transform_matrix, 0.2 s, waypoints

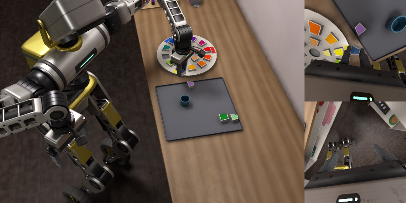R 279 -291 292, 0 0 -100, 0 -100 0, 110. L 318 348 71, 1 -1 -100, -12 -99 0, 26. Base. Camera 779 -609 1172, -34 52 -78, 85 52 -3
right matrix: 1.000 -0.002 0.000 0.279 -0.002 -1.000 0.000 -0.291 0.000 0.000 -1.000 0.292; gripper: 0.110
left matrix: 0.992 -0.123 0.005 0.318 -0.123 -0.992 -0.005 0.348 0.006 0.004 -1.000 0.071; gripper: 0.026
base: 0.000 0.000 0.000

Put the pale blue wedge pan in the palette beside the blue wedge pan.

right matrix: 1.000 -0.002 0.001 0.278 -0.002 -1.000 0.000 -0.292 0.001 0.000 -1.000 0.292
left matrix: 0.975 0.224 -0.002 0.292 0.224 -0.975 -0.004 0.394 -0.003 0.003 -1.000 0.073; gripper: 0.023
base: 0.000 0.000 0.001
